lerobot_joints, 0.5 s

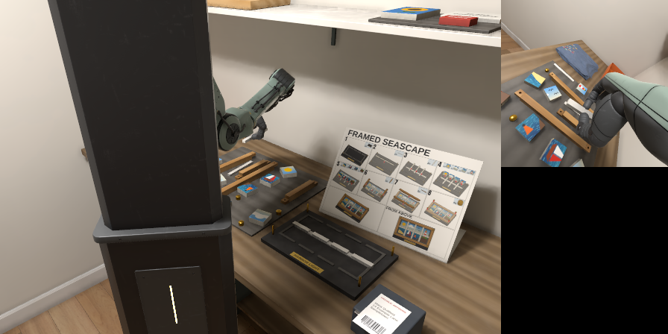R joints 38 19 85 38 -98 -79, 552 -216 189, 2 -1 -100, 67 74 1, 2, tips 22 40 128, 24 68 130, 8 54 76, -13 51 68. Torso joints 826. Base. Camera -776 -137 782, 88 -5 -47, -7 -100 -3
{"j1.pos": 38.4, "j2.pos": 19.5, "j3.pos": 84.9, "j4.pos": 37.6, "j5.pos": -98.3, "j6.pos": -79.1, "grip.pos": 2, "thumb_x.pos": 22.3, "thumb_y.pos": 40.1, "thumb_z.pos": 128.0, "index_x.pos": 24.4, "index_y.pos": 68.4, "index_z.pos": 130.5, "middle_x.pos": 8.3, "middle_y.pos": 54.4, "middle_z.pos": 75.7, "ring_x.pos": -13.4, "ring_y.pos": 51.3, "ring_z.pos": 67.8, "t1.pos": 825.6, "forward.pos": 0.0, "left.pos": 0.0, "turn_left.pos": 0.0}

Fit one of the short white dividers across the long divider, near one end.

{"j1.pos": 51.8, "j2.pos": 12.3, "j3.pos": 90.7, "j4.pos": 38.3, "j5.pos": -103.8, "j6.pos": -88.5, "grip.pos": 0, "thumb_x.pos": 22.7, "thumb_y.pos": 44.1, "thumb_z.pos": 125.8, "index_x.pos": 24.9, "index_y.pos": 63.5, "index_z.pos": 127.9, "middle_x.pos": 8.3, "middle_y.pos": 54.0, "middle_z.pos": 75.9, "ring_x.pos": -13.3, "ring_y.pos": 50.5, "ring_z.pos": 68.2, "t1.pos": 825.6, "forward.pos": 0.0, "left.pos": 0.0, "turn_left.pos": 0.0}
